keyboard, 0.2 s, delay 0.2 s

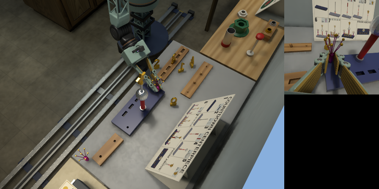R 38 1002 600, 52 51 -69, -80 0 -60, 16. Base. Camera 1077, -3 87 48, 100 4 0

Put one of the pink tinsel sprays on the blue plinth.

> f5 x16
